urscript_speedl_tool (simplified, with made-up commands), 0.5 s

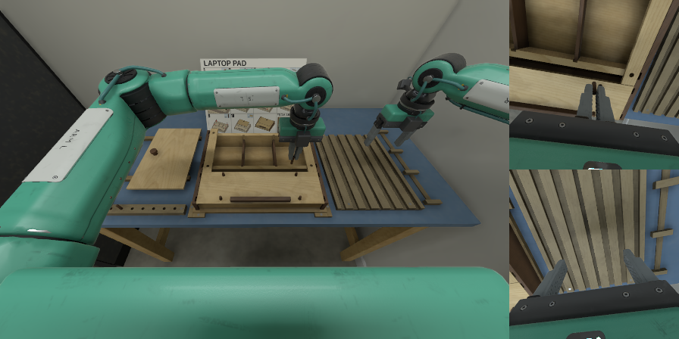R 417 378 411, 0 100 0, 100 0 -1, 90. L 119 381 355, 0 100 0, 100 0 0, 7. Base. Head 0 52. Camera 505, 0 79 62, 100 0 0

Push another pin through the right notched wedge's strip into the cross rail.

right: speedl(in_tool([0.000, 0.000, 0.000, 0.00, 0.00, 0.00]), a=5)
right: rq_move(47)
left: speedl(in_tool([0.031, 0.136, 0.018, 0.00, 0.00, 0.00]), a=5)
left: rq_move(255)
set_base([0.000, 0.000, 0.000])
set_head([0.00, 0.00])
